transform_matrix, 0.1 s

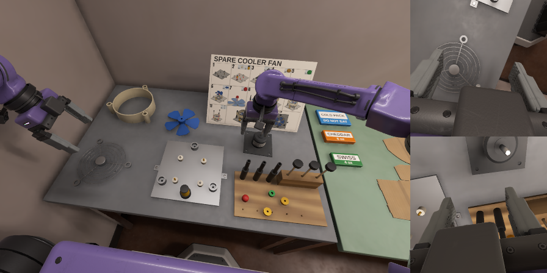R 559 -112 144, 0 0 -100, 0 -100 0, 72. L 381 396 273, 6 -37 -93, -99 -17 1, 94. Base. Head 8 54. Camera 122 10 682, 58 8 -81, 13 -99 0
right matrix: 1.000 0.002 -0.005 0.559 0.002 -1.000 0.003 -0.112 -0.005 -0.003 -1.000 0.144; gripper: 0.072
left matrix: 0.158 -0.986 0.058 0.381 -0.913 -0.168 -0.371 0.396 0.376 0.005 -0.927 0.273; gripper: 0.094
base: 0.000 0.000 0.000
head: 0.134 0.942

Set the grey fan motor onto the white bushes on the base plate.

right matrix: 1.000 0.001 -0.001 0.595 0.001 -1.000 0.000 -0.150 -0.001 0.000 -1.000 0.139
left matrix: 0.158 -0.986 0.058 0.382 -0.913 -0.168 -0.371 0.396 0.375 0.006 -0.927 0.273
